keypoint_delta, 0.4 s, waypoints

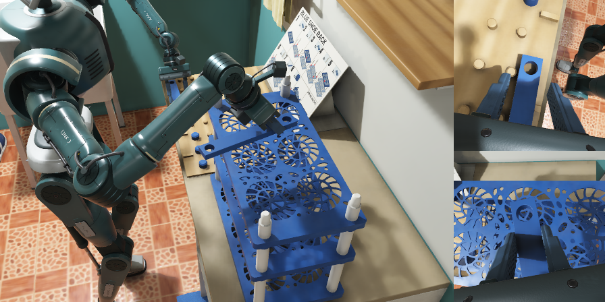R 96 652 777, 51 81 28, 48 1 -88, 31. L -182 1023 1361, 14 82 -55, -96 -1 -27, 48. Base. Camera 1086, -1 69 73, 100 1 0

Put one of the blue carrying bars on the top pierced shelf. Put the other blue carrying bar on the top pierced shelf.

R599513388535500439496499490 L500500500 B500500500
